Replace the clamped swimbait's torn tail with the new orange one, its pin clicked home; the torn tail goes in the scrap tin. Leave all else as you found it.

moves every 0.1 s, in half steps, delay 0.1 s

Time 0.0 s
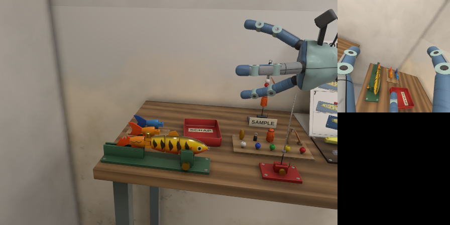C522 R539523376406507533534505594142t500418647i571541647m429541647e564459301

hold
B501498500
B504493500
B509487500
B513481500
B516475500
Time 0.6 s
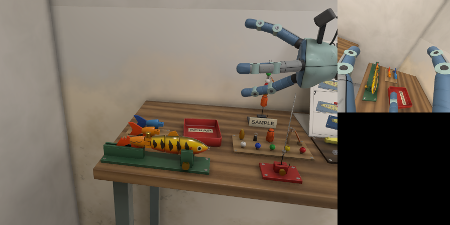C522 R541523381406507533534505594142t500418647i571541647m429541647e566459307

B519470500
B521467500
B522466500
B521466500
B521467500
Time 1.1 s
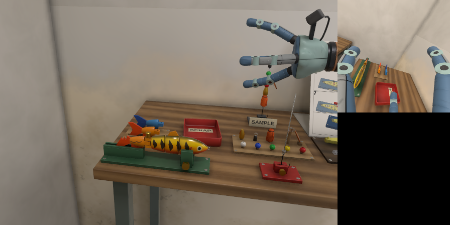C522 R548523403406507533534505594142t500418647i571541647m429541647e573459326

B520469500
B518473500
B514478500
B510483499
B506490499
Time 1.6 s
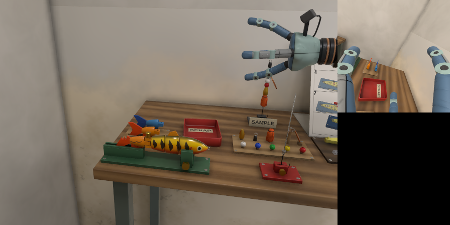C522 R553523418406507533534505594142t500418647i571541647m429541647e578459342

hold
hold
hold
hold
hold
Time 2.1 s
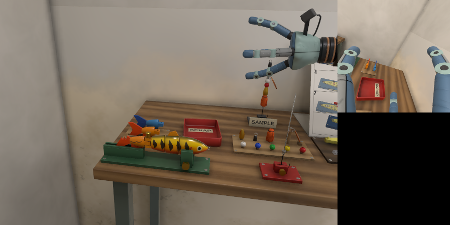C522 R553523417406507534534505594142t500418647i571541647m429541647e578459343

hold
hold
R498500498500500498500t500501500i499500500m501500500
R487504494497498492500t500512500i490494500m510494500
R471508488496498483500
R456510480493498473500t500511500i491495500m509495500
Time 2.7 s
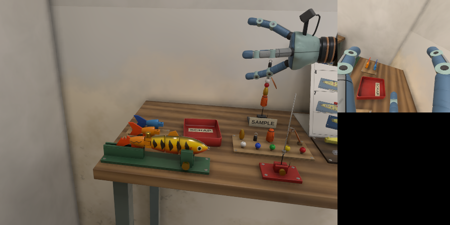C522 R551524417406511533533504594135t500425647i565538647m435538647e576457341

R449512477492496467500t500507499i491495499m509495499
R445512477493494465500t500506500i491495500m509495500
R445514477491496464500t500505500i491495500m509495500
R445514477491496464500t500506500i490494500m510494500
R443514476491496464500t500507500i490494500m510494500
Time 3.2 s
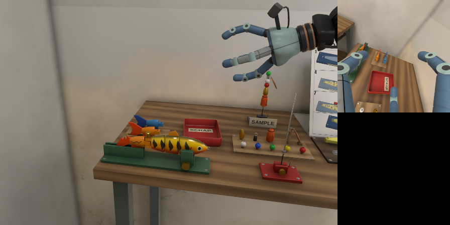C522 R535529410414544527531501595104t500437647i551529647m449529647e563444332

R443514476491496464500t500508500i490494500m510494500
R445514477493496465500t500508500i490494500m510494500
R445514477493494465500t500508500i490494500m510494500
R443516476491494464500t500508500i490494500m510494500
R444518479491496464500t500508500i489494500m511494500
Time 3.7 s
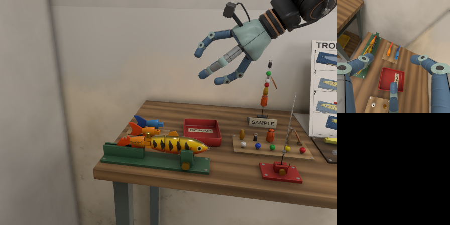C522 R522533404430569520527499596076t500448647i537521647m463521647e550437323

R444520479491496462500t500511500i489494500m511494500
R447522477491496464500t500512500i489494500m511494500
R446524479493496465500t500512500i494496500m507496500
R446526479493496465500t500512500i495497500m505497500
R446528481493496465500t500513500i496498500m504498500
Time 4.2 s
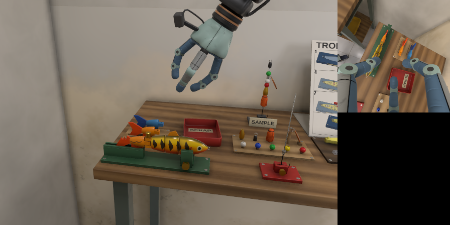C522 R506541397459591511523499597043t500466647i523513647m477513647e539435319

R448530481491496464500t500505499i493496498m507496498
R450532481491496464500t500518493i475486487m524486487
R452534480492496467500t500505498i494496497m506496497
R454536482492496467500t500517494i483490490m517490490
R462532485494498471500t500495504i513508506m487508506
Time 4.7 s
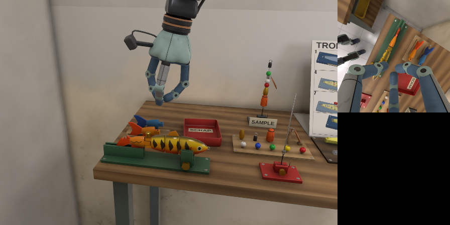C522 R495549392487599503519499598009t500481643i508505641m492505641e527440323

R473524490495498479500i512507506m488507506
R487512494
hold
R500500498500500500500
hold
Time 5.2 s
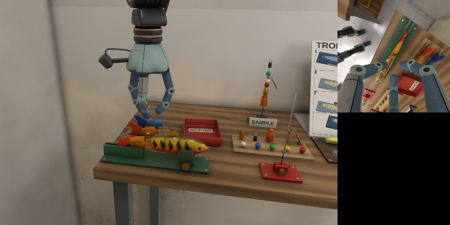C522 R490553390500600500517500598030t500477647i520511647m480511647e522443325

hold
R499524504
R499548506
R497556506
R497550504
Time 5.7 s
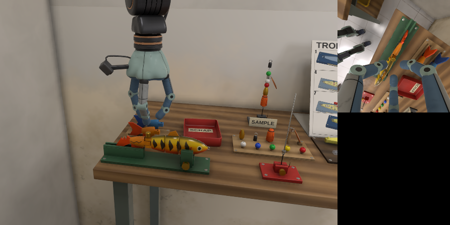C522 R490560391500600500517500598030t500477647i520512647m480511647e521447328

R500540502
R500530500
R500518500
hold
hold
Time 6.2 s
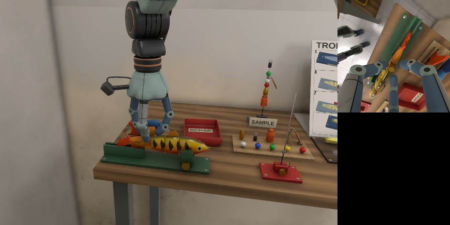C522 R490568391500600500517500598030t500477647i520512647m480511647e519450331

Rt500506500i495497500m505497500
hold
Rt500506500
Rt500506500i495497500m505497500
Rt500501500i495497500m505497500
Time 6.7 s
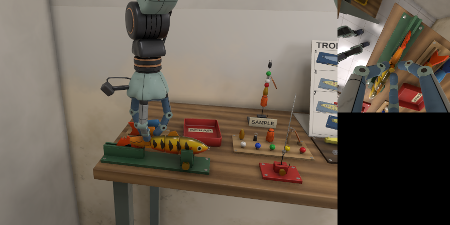C522 R490568391500600500517500598017t500483648i514508647m486508647e519450331

Ri495497500m505497500
Ri495497500m505497500
Rt500500499i495497499m506496499
Ri495497499m506496499
Ri495497499m506496499
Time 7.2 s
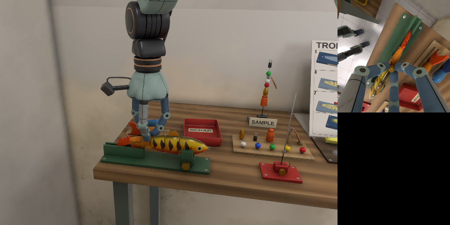C522 R490568391500600500517500598009t500481647i508505647m492506647e519450331

Rt500502499i499499499m501498499
Rt500516493i483490488m516489488
Rt500529483i469482471m530481471
Rt500530481i467481468m532480468
Rt500526484i472482474m527481475
Rt500525485m526481475
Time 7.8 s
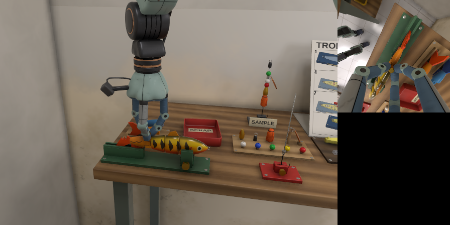C522 R490568391500600500517500598004t500485646i506504645m496505645e519450331

hold
hold
R502486500
R502474500
R500466500t500528482i468481469m529479471
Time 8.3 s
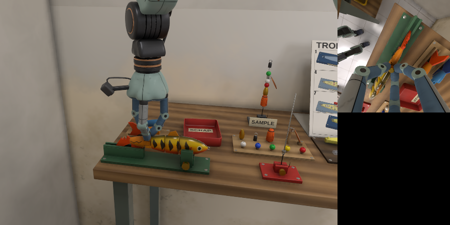C522 R490566391500600500517500598004t500484646i506504646m496505645e519449330

R500464502t500531478i465479463m532477465
R503460508500502500500t500534475i463478458m534476460
R505458521500506500500t500529480i467480466m530478468
R509478552500512500500t500524485i472483474m525480476
R515500583500518500500
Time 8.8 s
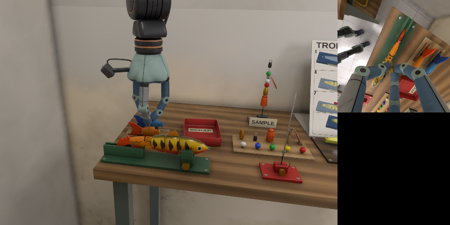C522 R490557395500600500521500598003t500485646i506504645m496505645e521448330

R519514597500520500500t500526484i470482472m527479474
R521516602500522500500
R519516597500522500500
R518516589502520500500t500530481i467480467m530478469
R514522564502514500500t500533477i464479461m533476463
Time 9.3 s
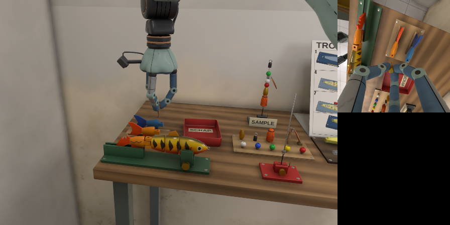C522 R496560423500600499541501591003t500484646i506503645m496505645e522466347

R509526538502508500500t500534476i463478459m534476461
R504518517t500532478i465479463m532476465
Rt501527483i470482471m526479473
Rt501525485i472483475m524480477
hold
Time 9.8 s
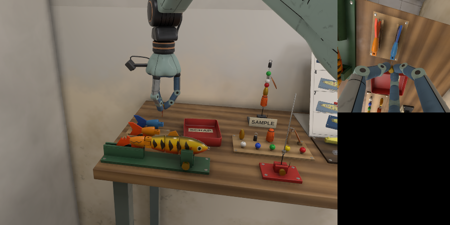C522 R497564428500600500544500590003t500484646i506503645m496505645e523471350

R498500500m524480476
R498508502
R498516502500498500500
R496520501
R496518499500498500500
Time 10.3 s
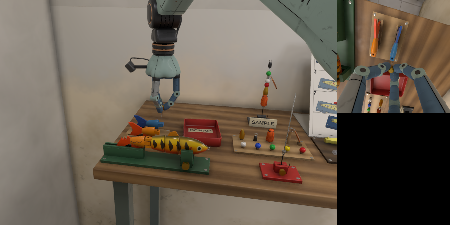C522 R497566428500600500543500590003t500484646i506503645m495504645e522473351

R500514500
R504512501
R504510501
R500508500
hold
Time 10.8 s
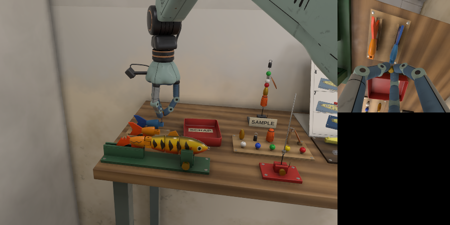C522 R497570428500600500543500590003t500484646i506503645m495504645e522474352

Rt501526484i472482474m524479476
hold
hold
R500512500t501523486i475484478m520480480
R500522500t501521488i477485481m518481483
R500524500t501520489i479486483m516482485
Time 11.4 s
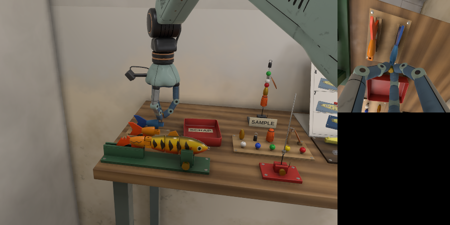C522 R497573428500600500543500590004t500483646i506503645m495504645e522475352

R500518500t501516492i484490488m513489489
Rt500506498i494496497m505495497
Rt500499500i501501500m499501500
Rt500497500i503502500m498501500
R500502500t500496499i505502500m496502500
